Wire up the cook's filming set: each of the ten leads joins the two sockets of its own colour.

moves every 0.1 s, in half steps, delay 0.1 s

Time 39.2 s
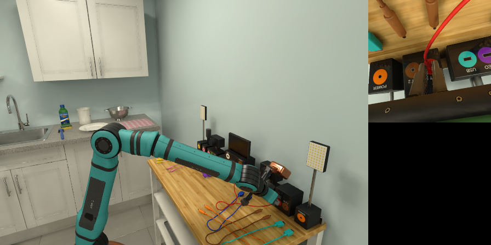C516 R597648437565570530458500591010

hold
hold
R496496500500498500510
R496496502500498500509
R498498501
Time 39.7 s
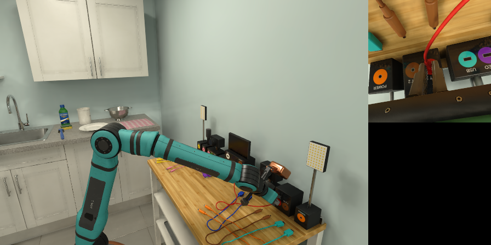C516 R597648437565570530458501591016

hold
hold
hold
hold
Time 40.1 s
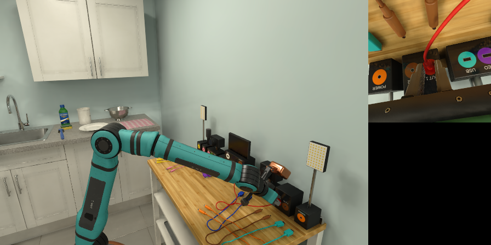C516 R597649437565570530457500590019

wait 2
R487478495
R478462491
R470444484
R468440475500500500510
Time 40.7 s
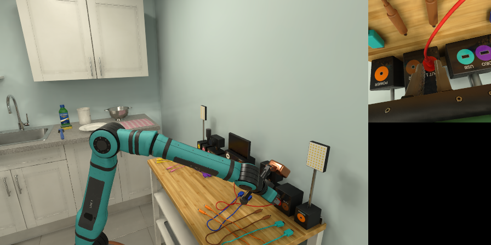C516 R595646436565570530457501590019

R477454449501500497500
R490474416504500494500
R503500374505498493500
R510520351506498490500
